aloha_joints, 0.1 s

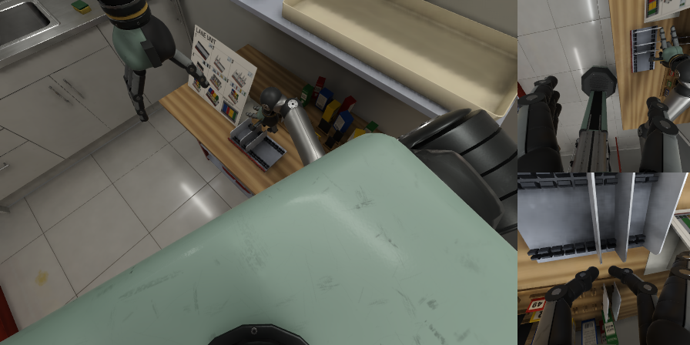R joints 10 9 12 89 -40 -85 13, 556 -347 98, 22 -11 -97, 95 25 19, 13, tips 0 -16 145, 23 101 130, 0 15 147, -23 100 132. L joints 130 3 -110 92 -71 39 -91, 484 -39 503, 0 0 -100, 0 -100 0, 126, tips 0 76 145, 23 -74 147, 0 -74 147, -23 -74 147. Torso joints 917. Base. Head -31 66. Camera 106 -32 820, 35 -21 -91, -52 -86 0
[2.275, 0.052, -1.919, 1.612, -1.235, 0.689, -1.588, 1.00, 0.000, 0.076, 0.145, 0.023, -0.074, 0.147, 0.000, -0.074, 0.147, -0.023, -0.074, 0.147, 0.166, 0.151, 0.210, 1.561, -0.691, -1.487, 0.233, 0.11, 0.000, -0.016, 0.145, 0.023, 0.101, 0.130, 0.000, 0.015, 0.147, -0.023, 0.100, 0.132, 0.917, 0.000, 0.000, 0.000, -0.543, 1.151]

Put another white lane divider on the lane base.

[2.275, 0.052, -1.919, 1.612, -1.235, 0.689, -1.588, 1.00, 0.000, 0.076, 0.145, 0.023, -0.074, 0.147, 0.000, -0.074, 0.147, -0.023, -0.074, 0.147, 0.207, 0.200, 0.284, 1.476, -0.704, -1.427, 0.183, 0.10, 0.000, -0.016, 0.145, 0.023, 0.102, 0.129, 0.000, 0.015, 0.147, -0.023, 0.103, 0.129, 0.917, 0.000, 0.000, 0.000, -0.542, 1.150]
